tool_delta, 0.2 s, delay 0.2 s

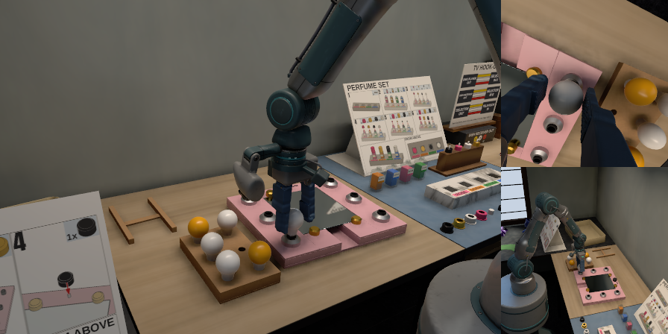R 85 434 721, 0 100 0, -81 0 -58, 54. Base. Camera 514, 1 39 92, 100 -4 0

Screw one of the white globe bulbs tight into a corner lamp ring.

R521489500500500386500 B500500500
